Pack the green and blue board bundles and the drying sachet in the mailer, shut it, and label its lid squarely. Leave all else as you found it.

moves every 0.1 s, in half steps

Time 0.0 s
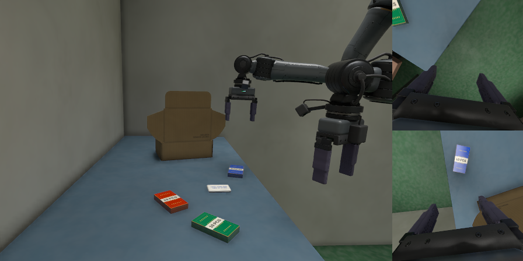C510 R543531502498600498401498487094e633484490 L576545383499600501585500552094e665491365

R500500500500500500487 L500500500500500500487
R498500499502496501500 L499500497499504502500
R499500497502490504500 L497500494497510501500
R500502493504482505500 L494500487495518501500
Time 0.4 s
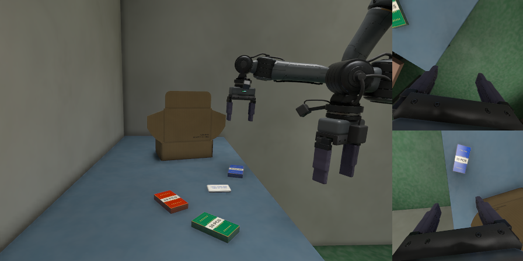C510 R543531502497600499401497483081e634484490 L575545382499600500587501549089e665491364

R498502487507474508500 L491500483493528505500
R493502484509464512500 L488500477491538508500
R494502483513454514500 L484500472488548509500
R493500475515444513500 L481498466484558507500
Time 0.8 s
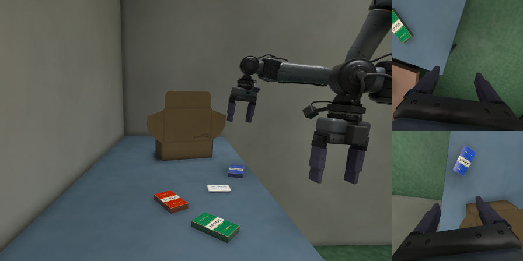C510 R542532499489599504410492457081e638486491 L572545378493600494597508523081e664491359

R494498471519434515500 L476494461481566505500
R495496465521426516500 L475492455476576505500
R496494459522418517500 L472492452475584504500
R496492456525412517500 L472490449471588502500
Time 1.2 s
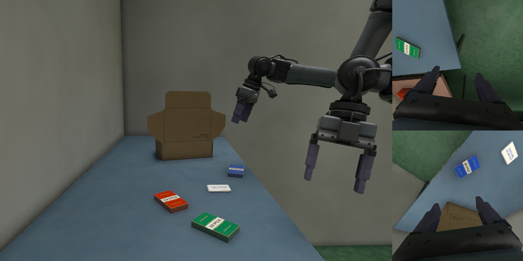C510 R540531490470595509456495410081e645488495 L566544367481597483589510456081e662489348

R497492454527410518500 L470488448469588501500
R498492452527412518500 L471486451468588500500
R499492451528412516500 L471486451466590499500e478466418
R499490451529412517500 L470488452464588498500
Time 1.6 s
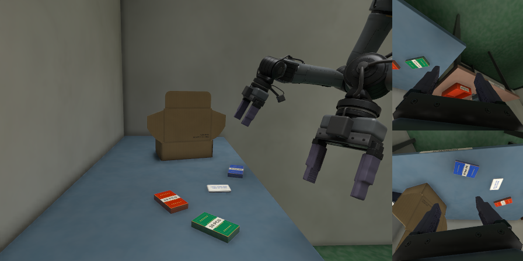C510 R540529479454589504523516404081e649487504 L559541356466591477540492409081e658484332

R500490449530412520500e492478574 L469486454463586500500
R502490448532414521500 L471486458463586500500
R504490449532414521500 L472486456462586499500
R504490445531414522500 L470486455462586499500
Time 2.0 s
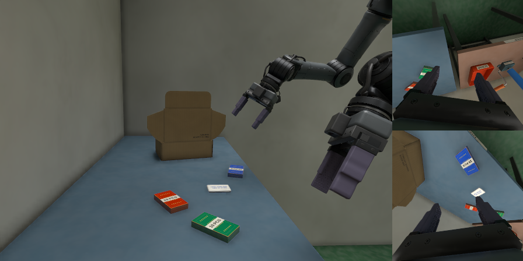C510 R540527469443582492567540438081e646481520 L553538347452585478485467407081e651470312

R506490446533416523500 L471486458461586500500
R508490447533416526500 L474486462458586501500
R510492446533416526500 L474486462458586501500
R513492445533416526500 L476486461458584501500
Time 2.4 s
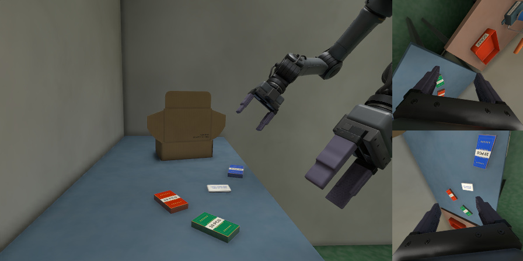C510 R542525455440575472576564510081e639472531 L546535337439579489431441457081e647455299

R513490445534416529500 L476484461457584503500
R515490446533416531500 L478484462456584504500
R517492447532416532500 L482484464455586506500
R521494448532416532500 L484484463455586506500
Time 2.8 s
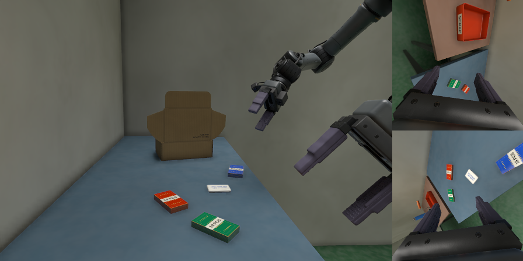C510 R546523443447571454534567566081e632466534 L541531329434575505429435528081e647445293

R523494449533418535500 L485484461454584508500
R522494450530418536500 L487482462456584509500
R524494451530416536500 L492482463456584509500
R524494451530418536500 L493482461454582512500e484462491
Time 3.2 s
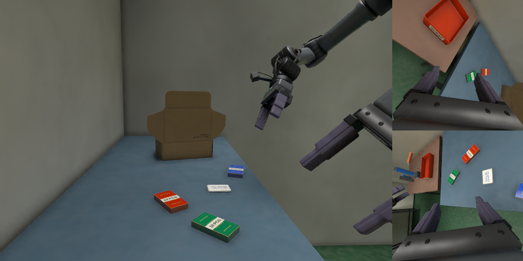C510 R550522431461572442468549581081e623460533 L538527320437575521470451582081e646437290

R524496454528420535500 L496482463455582513500e482466494
R526496459527424534500 L499482462460578514500
R523496465523428532500 L501484466464572514500
R520496470519438527500 L501486470469562514500
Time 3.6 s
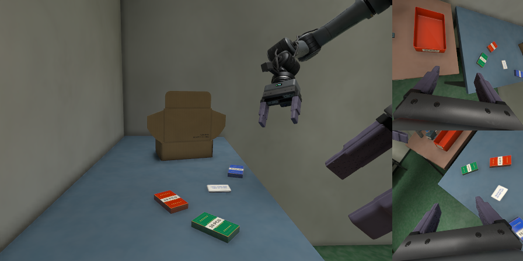C510 R556521422477576439419520555081e613455527 L538523313444576533527478594081e642431289

R517496475516446523500 L501486475471552513500
R514498480514456520500 L502488480475544511500
R512500484510466515500 L503492483482536508500
R509500489507474511500 L503494488487526506500
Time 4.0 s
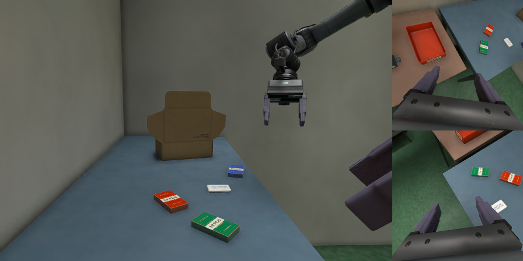C510 R558521418485579441404503529081e607451523 L538521308449577538556497583081e639428290

R505498491505482507500 L502496492491516504500
R503498495502492504500 L500498496496508502500
R501500498502498501500 L498500499
hold
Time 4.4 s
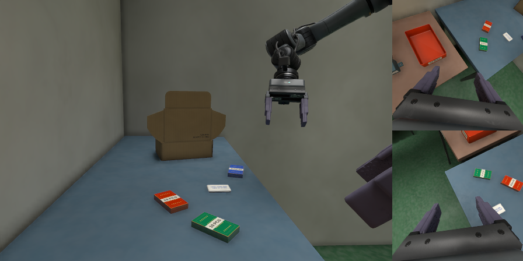C510 R559520417486580442403500523081e605450521 L538521307450578538560500580081e639427290

R500500500500500500500
hold
B501497500
B503488500
B505475500
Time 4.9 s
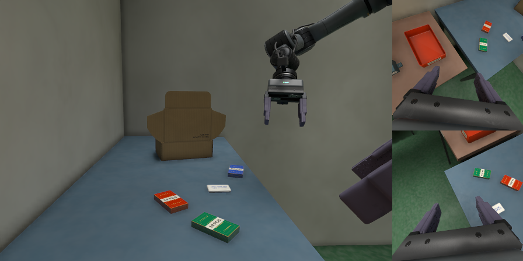C510 R558520420486580441403500523081e605450523 L537521310450578538560500580081e638427292

B508464500
B510454500
B512447500
B513441500
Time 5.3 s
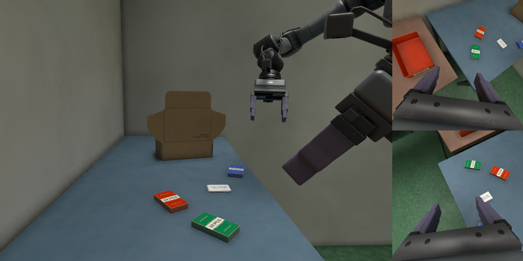C510 R553520438486580441403500523081e599450542 L532521328450578538560500580081e633427311

B514439500
B514439500
R500500500 B513441500
B512446500
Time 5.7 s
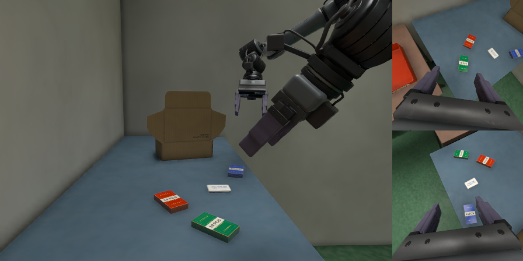C510 R544520468486580442403500523081e592450569 L523521358450578538560500580081e625427337

B511453500
B509462500
B506473500
B503485500
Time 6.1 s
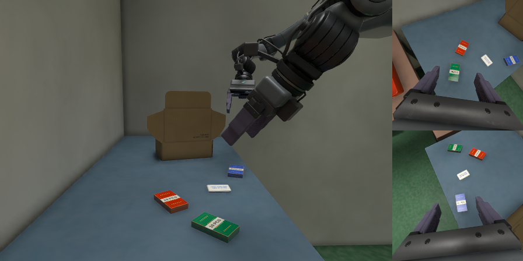C510 R540520484486580442403500523081e586450586 L519521374450578538560500580081e620427355

hold
hold
hold
hold
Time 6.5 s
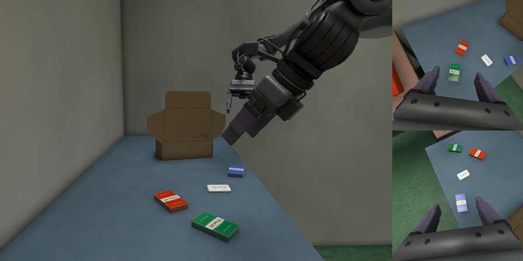C510 R540520483486580441403500523081e586450587 L519521373450578538560500580081e620427355

hold
hold
hold
R500502500 L500502500
R500510500e500510500 L500510500e500510500
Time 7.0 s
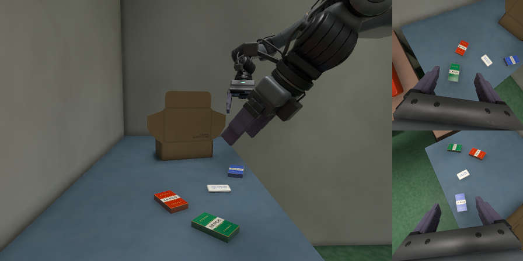C510 R540521483486580441403500523081e586450587 L519521373450578538560500580081e620427356

R500522500e500522500 L500522500e500522500
R502534501e500534500 L502534501e500534500
R500544500e501540498 L500544500e499542502
R500550500e501544498 L500550500e496546502
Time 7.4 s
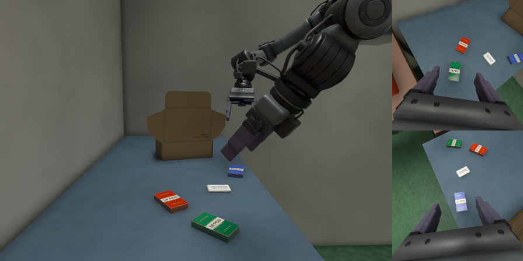C510 R540530483486580442403500523081e586456587 L519530373450578538560500580081e619434356

R500544500e500542500 L500544500e499542502
R500540500e500540500 L500538500e500540500
R498538499e500540500 L498538499e500538500
R500540500e500540500 L500540500e500540500
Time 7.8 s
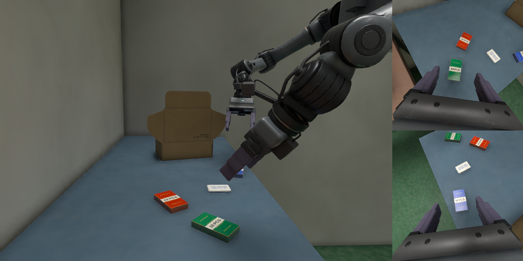C510 R540539483486580441403500523081e587466587 L519539373450578538560500580081e619444356

R500538500e500540500 L500540500e500540500
R500538500e500540500 L501540498e500540500
R500538500e500540500 L498538499e500538500
R500540500e500540500 L500538500e500540500
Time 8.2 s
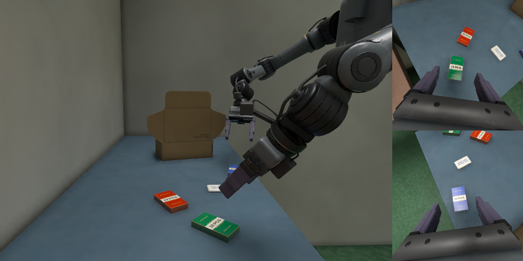C510 R540548483486580441403500523081e587475587 L519548373450578538560500580081e619452356

R500538500e500538500 L500536500e501538498
R500538500e500538500 L501538498e501538498
R500538500e500538500 L500538500e500538500
R500534500e499536502 L500534500e501536498
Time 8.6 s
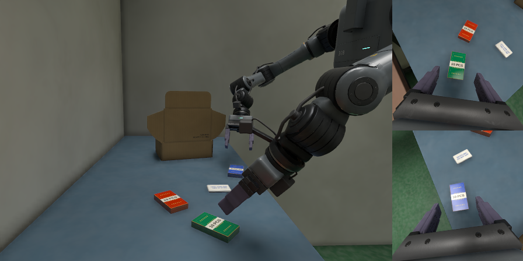C510 R540556483486580441403500523081e587483587 L519556373450578538560500580081e619461356

R500524500e496532502 L500524500e505530496
Re499518502 L500512500
R498502499
hold
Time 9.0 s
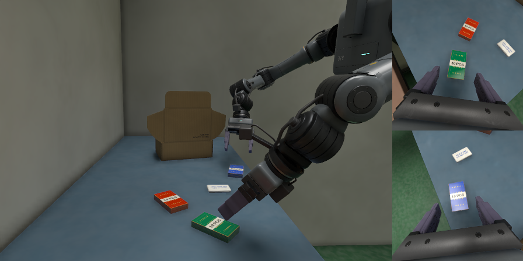C510 R539558483486580441403500523081e586487587 L519558373450578538560500580081e620465356

hold
hold
R501516491
R497532482
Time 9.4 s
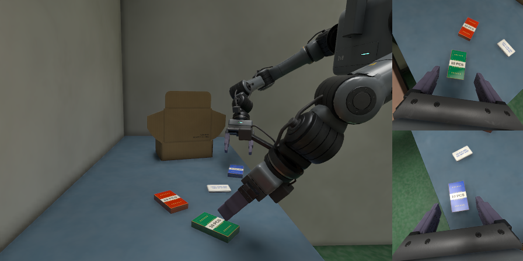C510 R540561482486580442403500523081e586488586 L519559373450578538560500580081e619465356

R495542472
R492546470
R494544471
R496538475500500500469
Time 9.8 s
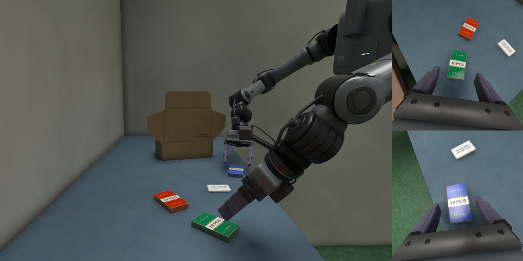C510 R538569476487580441403500523081e585492578 L519559373450578538560500580081e619465356

R496530479
R494524483
R497514489
hold
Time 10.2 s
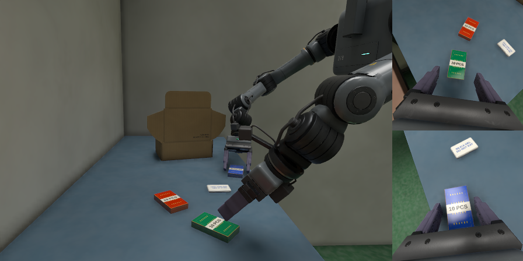C510 R537574472487580441403500523067e585494573 L519559373450578538560500580081e619465356

hold
hold
hold
hold
R500482500500500500496
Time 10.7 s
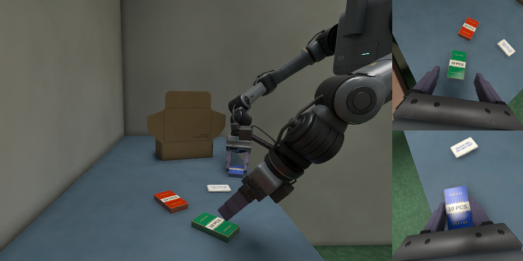C510 R537574473487580442403500523053e585494573 L519559373450578538560500580081e619465356

R500460500
R497436501
R497420501
R500414500
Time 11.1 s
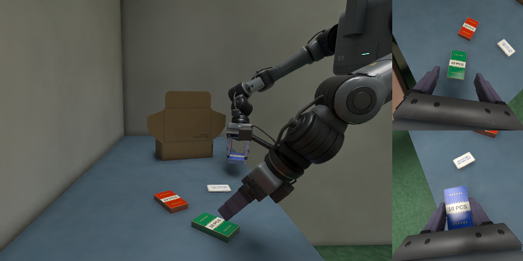C510 R537559473486580441403500523053e583490577 L519559373450578538560500580081e619465356

R500414496
R500418477500502500500
R502426453500504500500
R504438421500508500500
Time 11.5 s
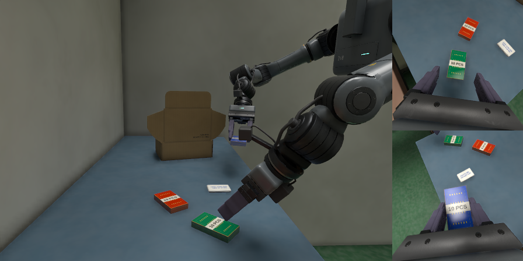C510 R537542466485580442403500525053e579483575 L519559373450578538560500580081e619465356

R506448397500510500500
R507456388500512500500
R506456390500512500500
R505456392499512502500
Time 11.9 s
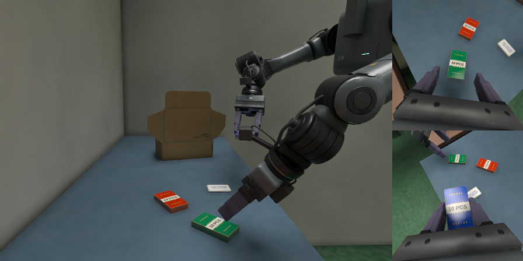C510 R538532441480580444406500533053e573480555 L519559373450578538560500580081e619465356

R504454394499512502500
R504452394500512500500
R502446404500514500500
R492438458500520500500
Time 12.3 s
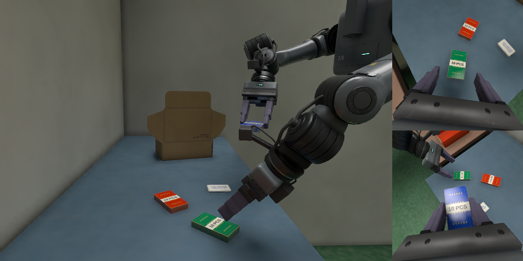C510 R538521420474580446410500543053e573472532 L519559373450578538560500580081e619465356

R479432520500522500500e492480502
R473444575499520502500
R475460603500516500500
R475470615500512500500
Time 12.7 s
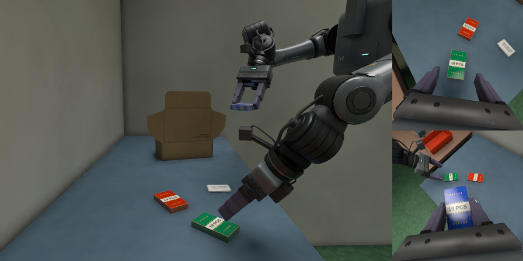C510 R533510437466580450417500556053e570470540 L519559373450578538560500580081e620465356

R475474615500510500500
R475478615500510500500e492480602
R477478616501510498500e494460603
R477476616501512498500e501456607
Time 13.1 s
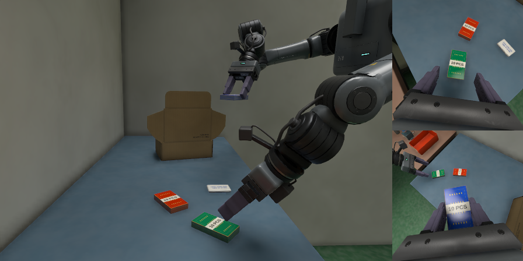C510 R528504462462580453422500563053e569466562 L519559373450578538560500580081e620465356

R477476616500512500500e509450604
R477476616500510500500e518460601
R476474618501510498500
R476476613501510498500
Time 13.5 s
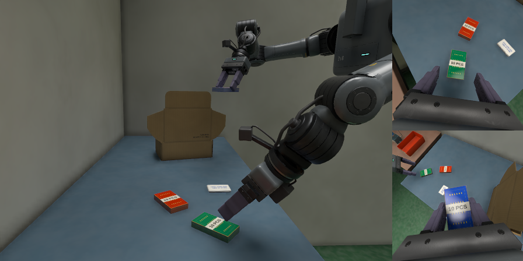C510 R524499488459580457428500569053e573458584 L519559373450578538560500580081e620465356

R476476613500512500500
R476474613500512500500
R477474616500510500500
R477476616500510500500
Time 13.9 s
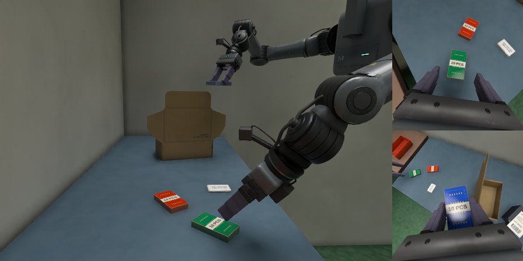C510 R519493514455580460434500575053e583455602 L519559373450578538560500580081e620465356

R475476615500512500500
R473480614500512500500
R471484615500514500500
R465500609500516500500
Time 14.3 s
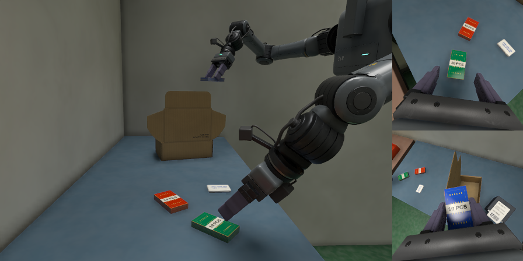C510 R514489539451580464442501581053e594453615 L519559373450578538560500580081e620465356

R457520598502516501500
R449556561502516501500
R445586519500518500500
R447600483500516500500
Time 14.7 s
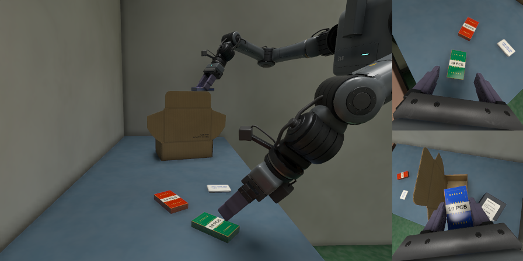C510 R503504550448580471452500588053e597457617 L519559373450578538560500580081e620465356

R453602466499514502500
R455604458499512502500
R458604457502512501500
R457600454502512501500
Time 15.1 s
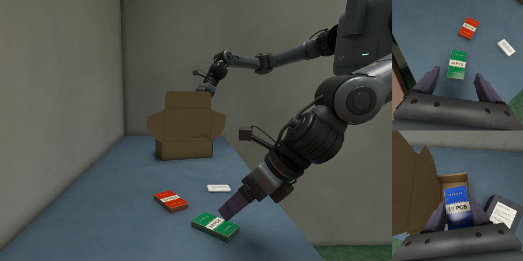C510 R493527542445580477461500592053e590467607 L519559373450578538560500580081e620465356

R458600453499510502500
R462594455499510502500
R467582460500510500500
R477562468500508500500
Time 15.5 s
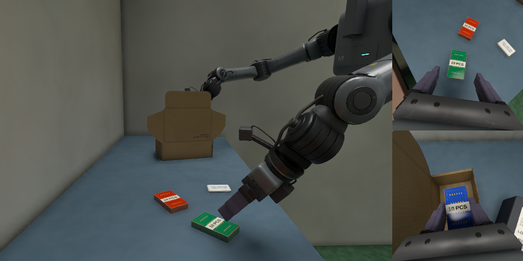C510 R485546534444580481468500595053e584476594 L519559373450578538560500580081e620465356

R483538478
R493518489
R499504495
hold
hold
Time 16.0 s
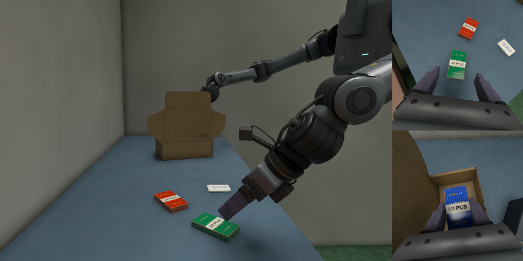C510 R483550532443580481469500595053e582478590 L519559373450578538560500580081e620465356

hold
hold
hold
R499498497
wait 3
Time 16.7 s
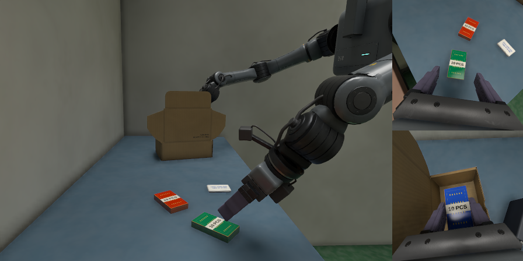C510 R483550532443580481469500595053e582478589 L519559373450578538560500580081e620465356

R500514500
R500532500
R503554499
R500566500
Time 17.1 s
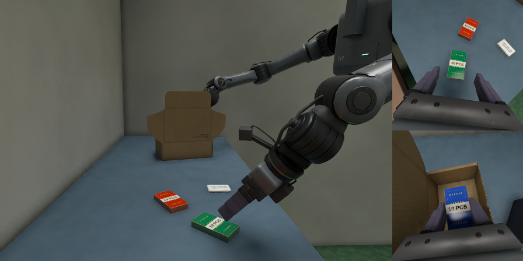C510 R483554532443580481469500595053e582481587 L519559373450578538560500580081e620465356

R502566501
R500554500
R501542503
R500530500
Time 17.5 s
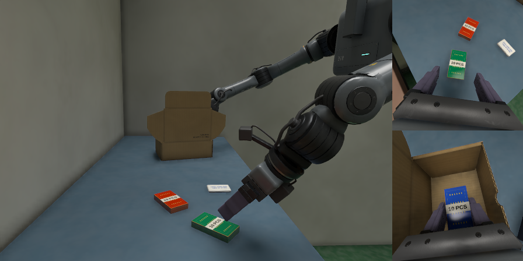C510 R483569532443580481468500595053e583486583 L519559373450578538560500580081e620465356

R499524502
R500522500500502500516
R500514500
hold
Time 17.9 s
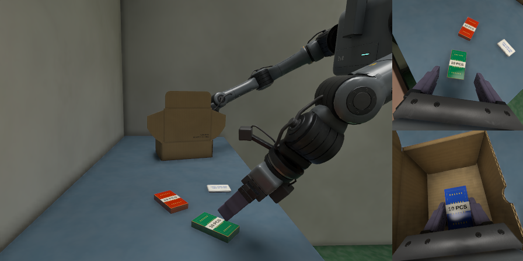C510 R483574532443580481469500595056e583488580 L519559373450578538560500580081e620465356

R499500502
hold
hold
hold
hold
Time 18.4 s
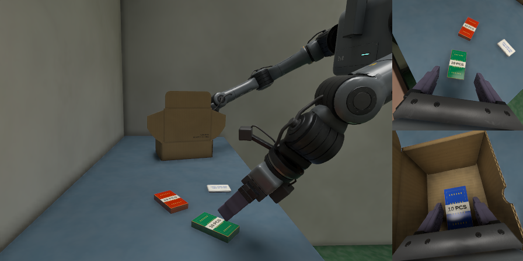C510 R483574532443580481469500595069e583488580 L519559373450578538560500580081e620465356

R500484500
R500464500
R499438502
R502420501500498500471
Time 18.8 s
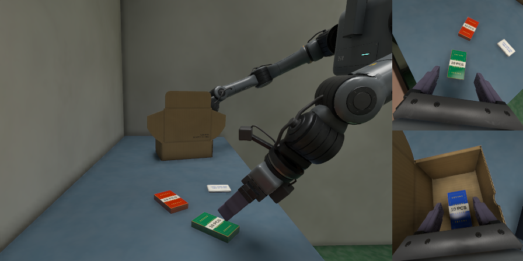C510 R483564532443580481469500595069e583485584 L519559373450578538560500580081e620465356

R503418502500490500500
R510430503500480500500
R518452506500466500500
R526476508501454498500
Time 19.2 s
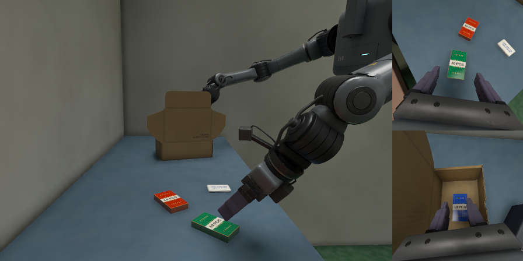C510 R486550533448580471451500587040e584478593 L519559373450578538560500580081e620465356

R531486511501446498500
R532486512501440498500
R534486513501438498500
R536486514501440498500
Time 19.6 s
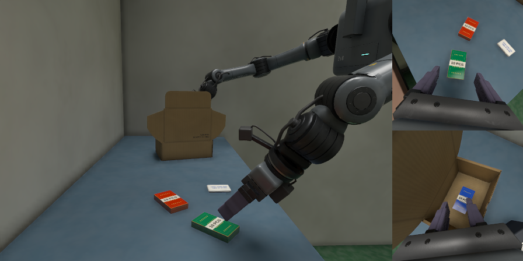C510 R494547535466581452418499557040e584472597 L519559373450578538560500580081e620465356

R538492515501440498500
R538498515501440498500
R537506512501440498500
R539512513503440499500
